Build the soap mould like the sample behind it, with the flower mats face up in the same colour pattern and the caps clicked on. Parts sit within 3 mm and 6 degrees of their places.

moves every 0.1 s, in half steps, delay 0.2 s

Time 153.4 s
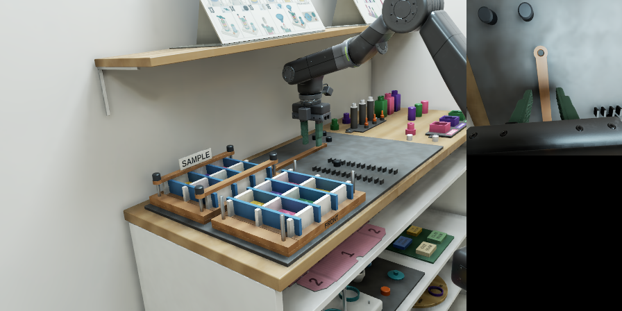C517 R554598562500600500572500431038e600502490

R502512498
R502504498
hold
R502500498500500500462
hold
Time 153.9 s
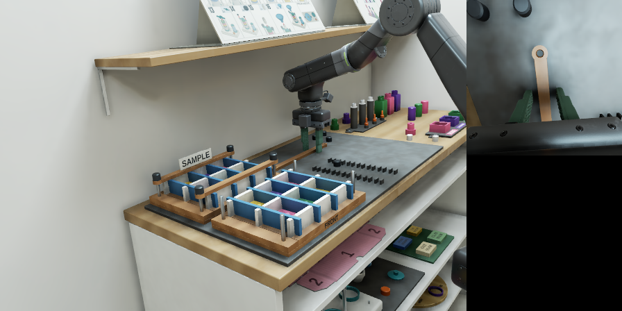C517 R554602562500600500572500431038e599503491

R500498500
hold
hold
R502498498
R504496498
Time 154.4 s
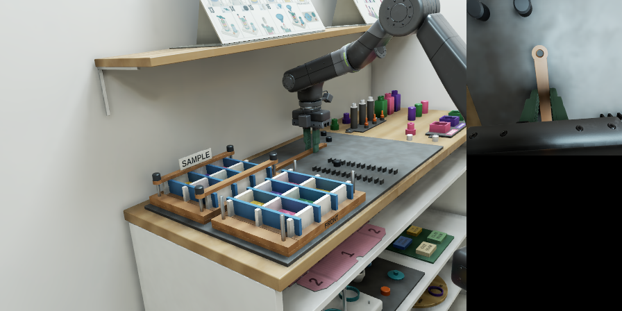C517 R554602562500600500572500431017e599503491

R506488496
R509478489
R522466470
R536456451
R539446433
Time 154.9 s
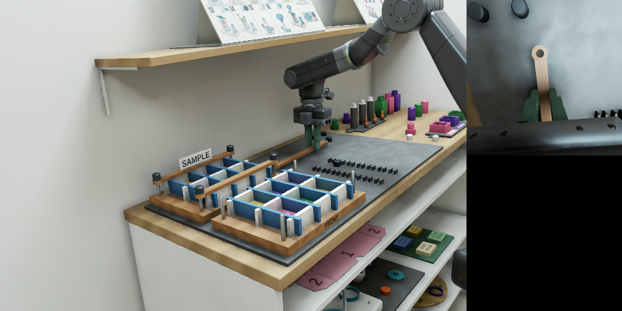C517 R557598559500600500572500431017e601499488

R534442420498500500500
R523436416
R513436415
R503442408
R498452404
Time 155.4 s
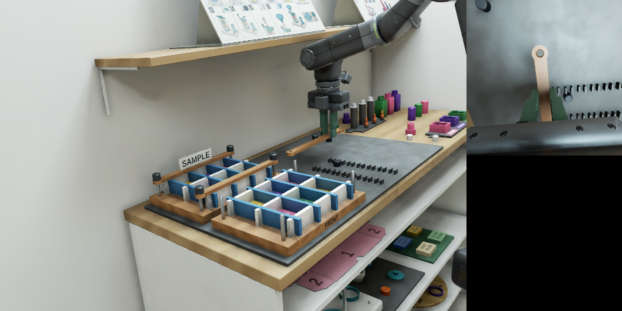C517 R564582538500600500572500431017e614485469

R492468399
R488480395
R484490392
R482496394
R480502394
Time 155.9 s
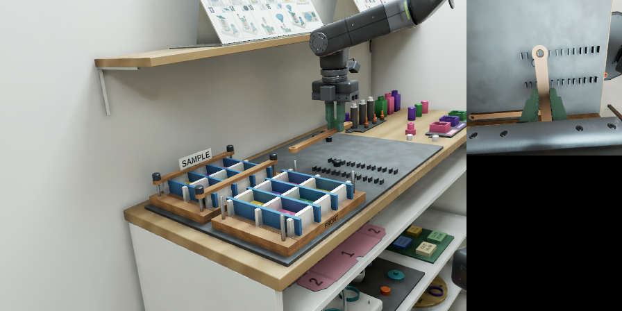C517 R561574509500600500572500431017e624479452

R478506394
R476508396
R476510396
R476512396
R476514398
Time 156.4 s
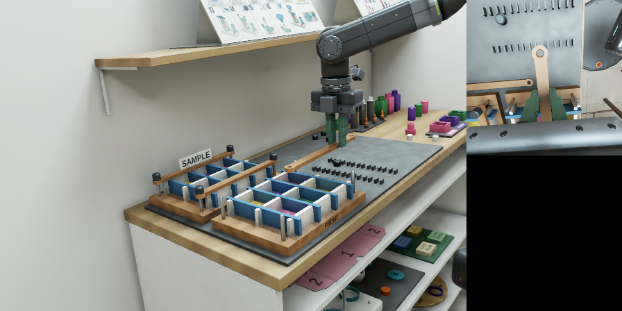C517 R555576480500600501572500431017e629477443

R477514404
R479512414
R483508434
R490508455
R496510478
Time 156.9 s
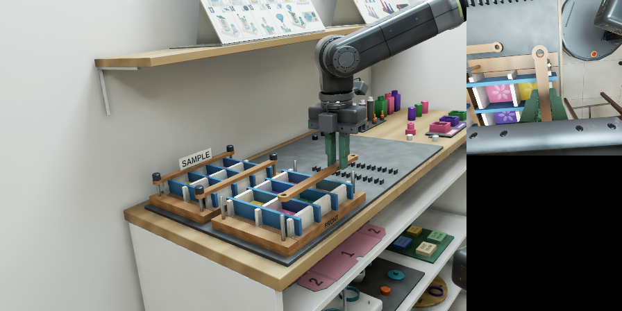C517 R549579456500600501572500431017e628477438

R498512494
R500508500
hold
hold
R502502502
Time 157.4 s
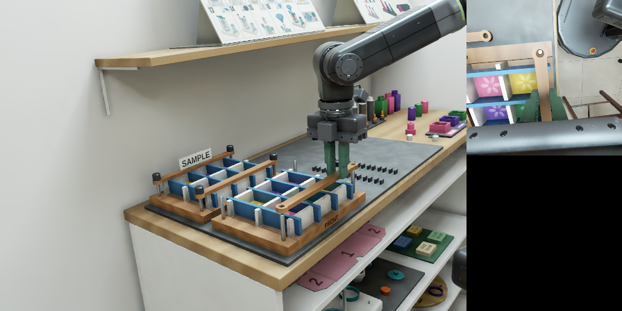C517 R548582452500600500572500431017e627477437

R502506502
R502508502
R502510502
R502514500
R502516500
R502518500
